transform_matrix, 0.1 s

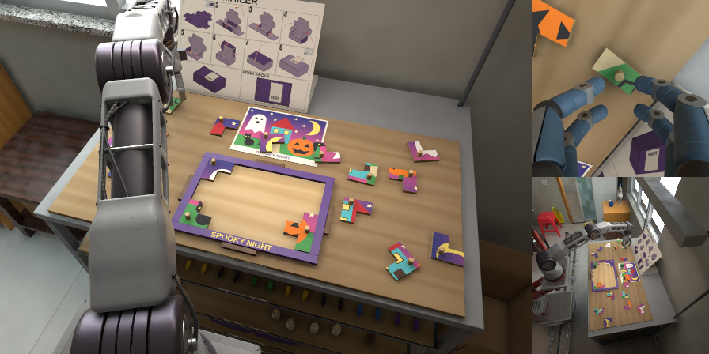R 964 303 943, 1 0 -100, 85 52 0, 32, tips 19 -24 147, 18 24 147, -18 24 147, -18 -24 147. Base. Camera 156 -192 1677, 60 17 -78, 26 -97 -1
matrix: -0.522 0.853 0.005 0.964 0.853 0.522 -0.001 0.303 -0.003 0.004 -1.000 0.943; gripper: 0.032; thumb: 0.019 -0.024 0.147; index: 0.018 0.024 0.147; middle: -0.018 0.024 0.147; ring: -0.018 -0.024 0.147
base: 0.000 0.000 0.000

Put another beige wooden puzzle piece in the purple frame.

matrix: -0.522 0.853 0.006 0.964 0.853 0.522 -0.001 0.303 -0.003 0.005 -1.000 0.934; gripper: 0.022; thumb: 0.019 -0.019 0.147; index: 0.018 0.019 0.147; middle: -0.018 0.019 0.147; ring: -0.018 -0.019 0.147
